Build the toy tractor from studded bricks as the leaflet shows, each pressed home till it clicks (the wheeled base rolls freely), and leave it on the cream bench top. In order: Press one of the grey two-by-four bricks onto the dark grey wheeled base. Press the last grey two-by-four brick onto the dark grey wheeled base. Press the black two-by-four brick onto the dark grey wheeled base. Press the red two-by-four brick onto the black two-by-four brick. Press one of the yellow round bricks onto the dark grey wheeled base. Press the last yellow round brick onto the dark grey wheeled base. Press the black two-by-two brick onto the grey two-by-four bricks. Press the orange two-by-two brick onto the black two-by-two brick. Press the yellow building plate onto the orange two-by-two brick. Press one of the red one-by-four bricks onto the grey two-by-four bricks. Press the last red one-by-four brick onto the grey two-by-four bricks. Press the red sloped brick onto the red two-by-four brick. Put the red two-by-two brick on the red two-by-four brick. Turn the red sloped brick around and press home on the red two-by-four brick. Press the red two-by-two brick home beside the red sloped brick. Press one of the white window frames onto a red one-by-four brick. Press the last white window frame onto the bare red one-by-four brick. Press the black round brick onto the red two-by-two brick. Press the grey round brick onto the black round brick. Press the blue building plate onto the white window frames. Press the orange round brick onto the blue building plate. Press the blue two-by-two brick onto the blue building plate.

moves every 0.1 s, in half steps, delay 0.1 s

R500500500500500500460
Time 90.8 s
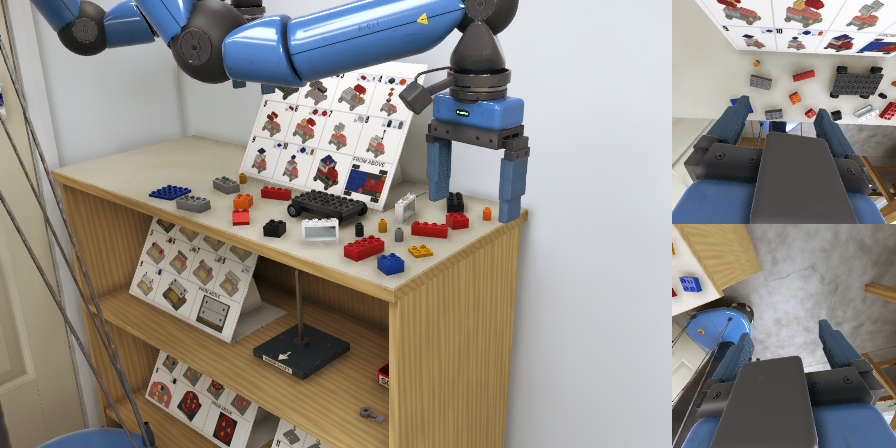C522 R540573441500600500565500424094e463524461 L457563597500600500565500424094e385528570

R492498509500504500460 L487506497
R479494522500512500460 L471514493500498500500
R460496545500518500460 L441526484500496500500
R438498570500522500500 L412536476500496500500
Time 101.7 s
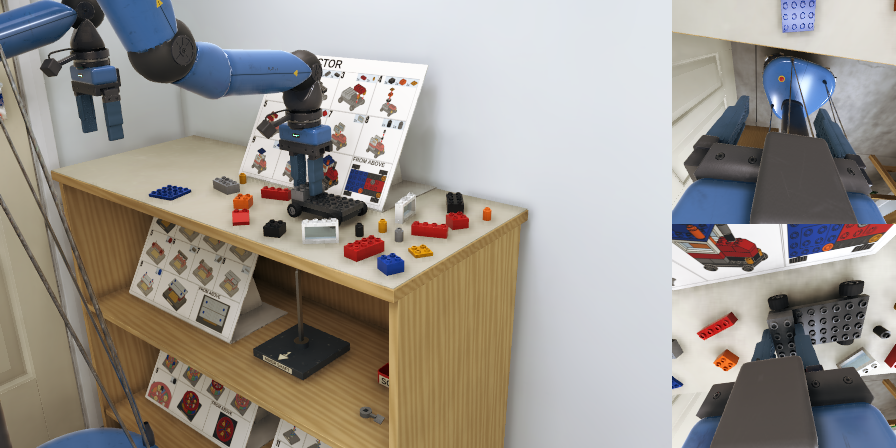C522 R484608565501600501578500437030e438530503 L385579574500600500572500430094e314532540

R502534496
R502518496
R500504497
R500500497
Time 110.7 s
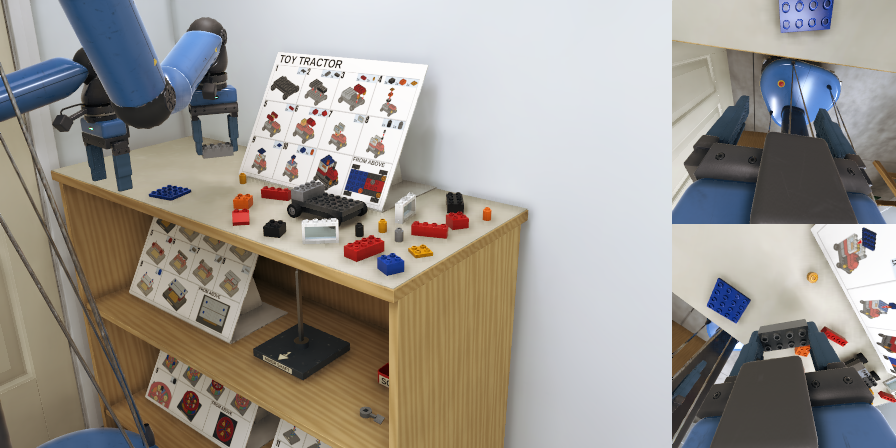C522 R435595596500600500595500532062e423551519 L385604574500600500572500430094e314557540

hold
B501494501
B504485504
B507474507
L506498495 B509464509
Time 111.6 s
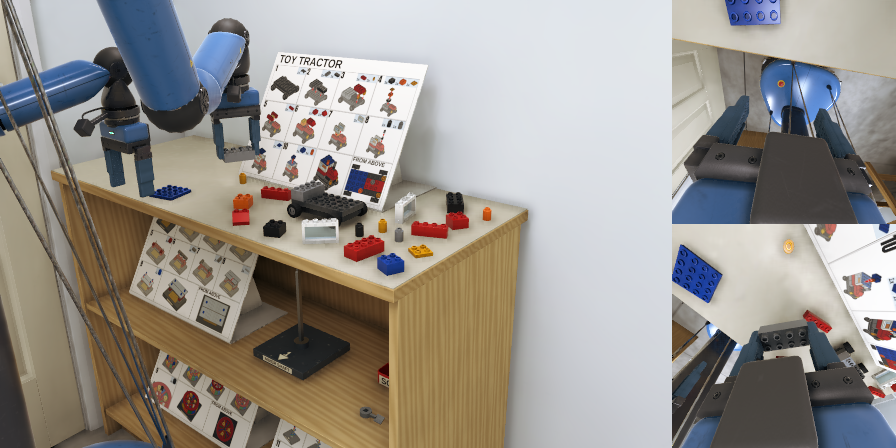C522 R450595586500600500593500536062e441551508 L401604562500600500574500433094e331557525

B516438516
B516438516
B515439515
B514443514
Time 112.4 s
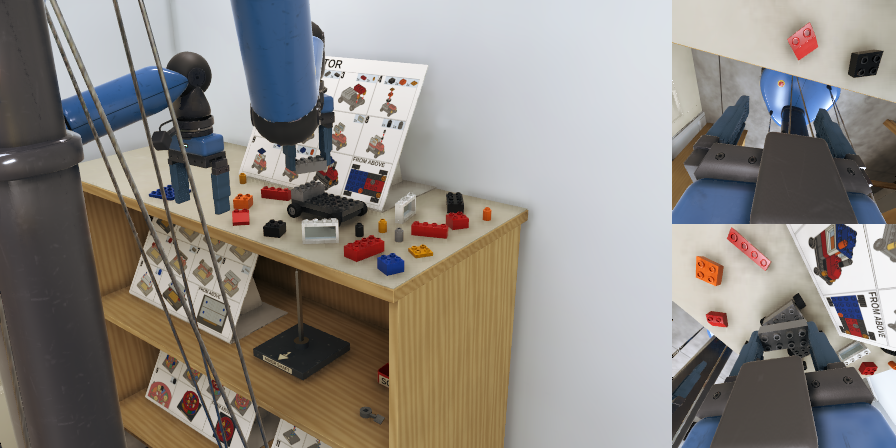C522 R486595564499600500590500544062e483551486 L440604536500600500580500440094e373557493

B504484504
hold
hold
R495500503500498500500 B500500500
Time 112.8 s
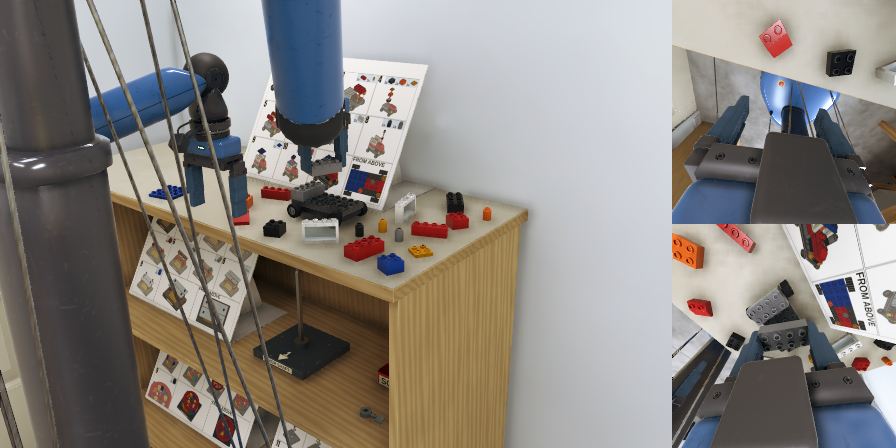C522 R492595561499600500589500545062e490551483 L446604532500600500581500441094e380557488

R497500499500488500500
R503504493500476500500
R506510490500462500500
R501514490500454500500
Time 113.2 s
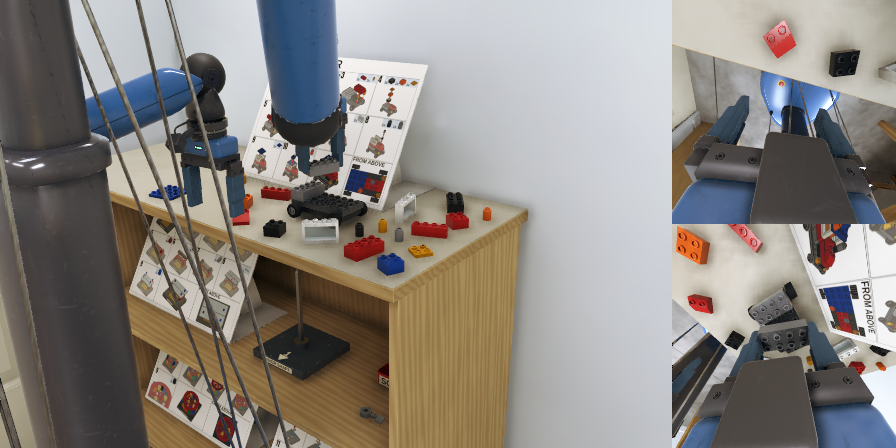C522 R491595562500600500584500553062e490551483 L445604533500600500581500441094e380557488

R499518494500458500500
R498522497500470500500
R498520497500484500500
R501514497
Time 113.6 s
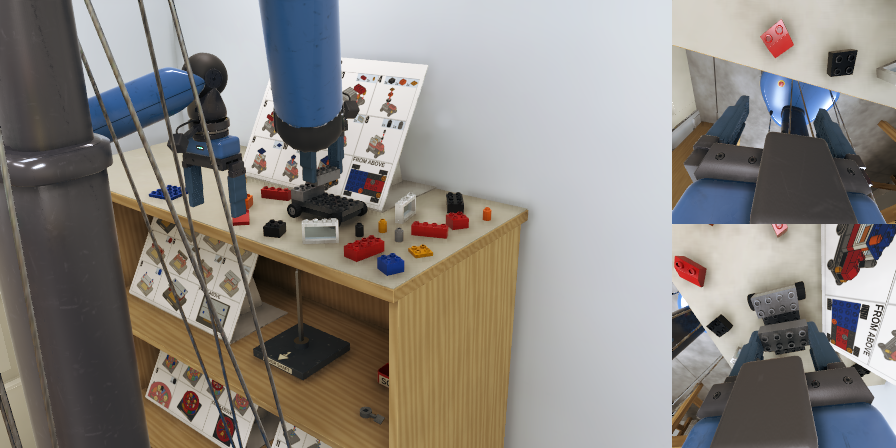C522 R492599560499600500565500576062e490552481 L445604533500600500581500441094e380557488

R502506499
hold
hold
hold
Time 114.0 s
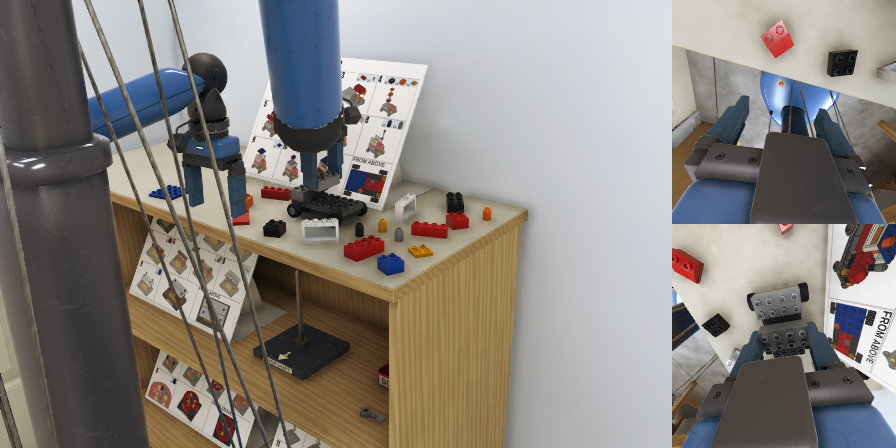C522 R492601560499600500563501577062e490552480 L445604533500600500581500441094e380557488

hold
hold
R496502500
R491506501499500498500
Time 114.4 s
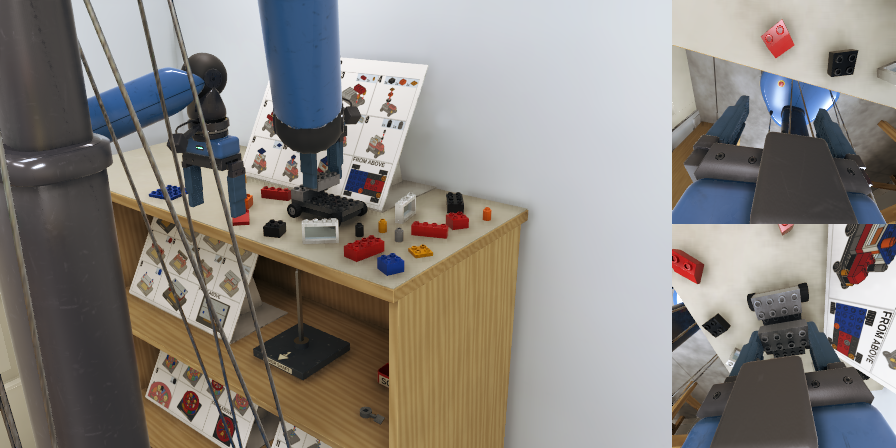C522 R492601560499600500563500577062e490552480 L445604533500600500581500441094e380557488

R493516500
R497524499
R498522501
R497512502
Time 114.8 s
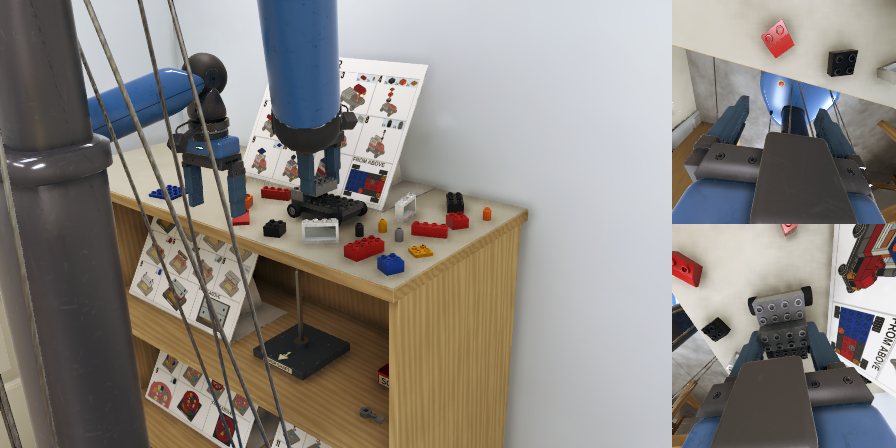C522 R490604560500600499563500577062e490552480 L445604533500600500581500441094e380557488

R498506501
hold
R500502500
R500502500
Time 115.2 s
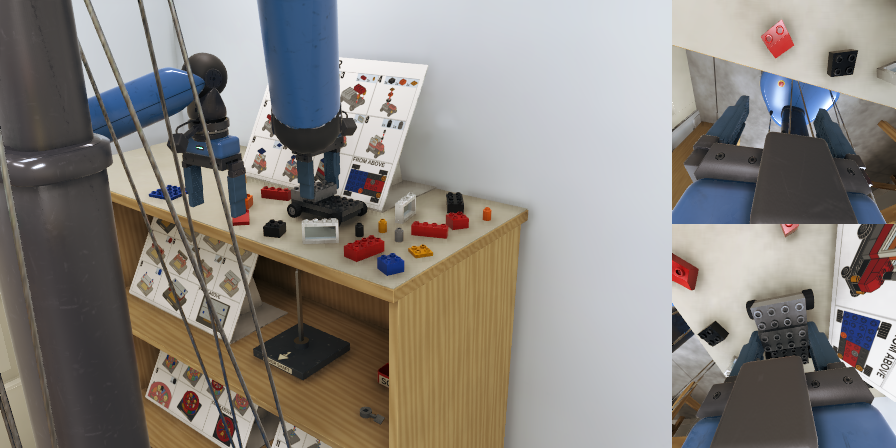C522 R490606560500600499563500577062e490552481 L445604533500600500581500441094e380557488

R500502500
R500504500
hold
R499506498
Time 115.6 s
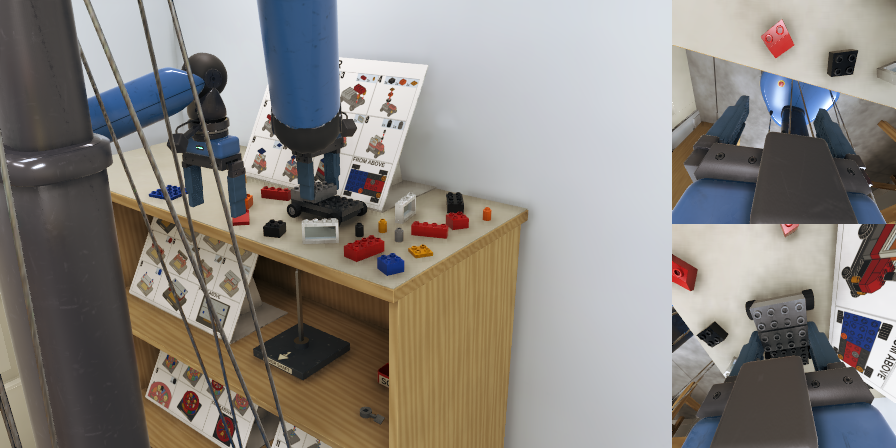C522 R490607560500600499563500577062e490552481 L445604533500600500581500441094e380557488

R499516498
R501526497500500500500
R502534496
R502536496
